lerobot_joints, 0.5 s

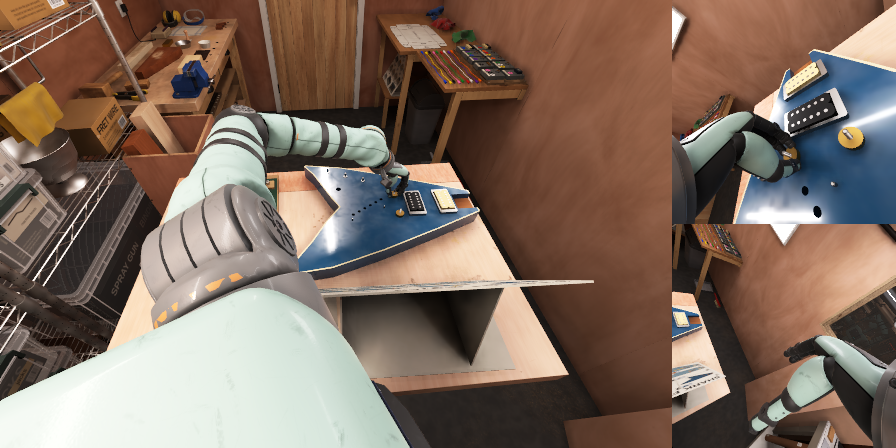R joints 147 42 -86 88 -103 109 -137, 342 38 573, 0 0 -100, 100 0 0, 81, tips 13 -10 103, 18 89 104, 3 90 105. L joints 24 78 -43 83 83 -39 25, 468 508 55, -1 0 -100, -100 -2 1, 13, tips 13 -27 104, 21 -52 106, 5 -53 105. Torso joints 435. Base. Head 60 49. Camera 33 72 604, 32 57 -75, 87 -50 0
{"right_j1.pos": 146.9, "right_j2.pos": 41.5, "right_j3.pos": -85.8, "right_j4.pos": 88.2, "right_j5.pos": -102.6, "right_j6.pos": 108.7, "right_j7.pos": -137.5, "right_grip.pos": 100, "right_thumb_x.pos": 12.6, "right_thumb_y.pos": -10.3, "right_thumb_z.pos": 103.3, "right_index_x.pos": 17.8, "right_index_y.pos": 89.0, "right_index_z.pos": 104.3, "right_middle_x.pos": 3.4, "right_middle_y.pos": 89.6, "right_middle_z.pos": 105.3, "left_j1.pos": 24.0, "left_j2.pos": 78.4, "left_j3.pos": -43.1, "left_j4.pos": 83.2, "left_j5.pos": 83.3, "left_j6.pos": -38.8, "left_j7.pos": 24.7, "left_grip.pos": 16, "left_thumb_x.pos": 13.2, "left_thumb_y.pos": -26.5, "left_thumb_z.pos": 104.2, "left_index_x.pos": 20.7, "left_index_y.pos": -51.7, "left_index_z.pos": 105.7, "left_middle_x.pos": 5.4, "left_middle_y.pos": -52.9, "left_middle_z.pos": 105.4, "t1.pos": 434.6, "forward.pos": 0.0, "left.pos": 0.0, "turn_left.pos": 0.0, "pan.pos": 60.3, "tilt.pos": 48.7}

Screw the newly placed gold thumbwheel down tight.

{"right_j1.pos": 146.9, "right_j2.pos": 41.5, "right_j3.pos": -85.8, "right_j4.pos": 88.2, "right_j5.pos": -102.6, "right_j6.pos": 108.7, "right_j7.pos": -137.5, "right_grip.pos": 100, "right_thumb_x.pos": 12.6, "right_thumb_y.pos": -10.3, "right_thumb_z.pos": 103.3, "right_index_x.pos": 17.8, "right_index_y.pos": 89.0, "right_index_z.pos": 104.3, "right_middle_x.pos": 3.4, "right_middle_y.pos": 89.6, "right_middle_z.pos": 105.3, "left_j1.pos": 32.1, "left_j2.pos": 64.2, "left_j3.pos": -31.6, "left_j4.pos": 50.6, "left_j5.pos": 133.5, "left_j6.pos": -79.4, "left_j7.pos": -55.6, "left_grip.pos": 0, "left_thumb_x.pos": 14.2, "left_thumb_y.pos": -44.5, "left_thumb_z.pos": 97.7, "left_index_x.pos": 18.7, "left_index_y.pos": -41.7, "left_index_z.pos": 102.4, "left_middle_x.pos": 4.6, "left_middle_y.pos": -43.5, "left_middle_z.pos": 101.9, "t1.pos": 434.5, "forward.pos": -0.1, "left.pos": 0.0, "turn_left.pos": 0.0, "pan.pos": 60.1, "tilt.pos": 48.6}
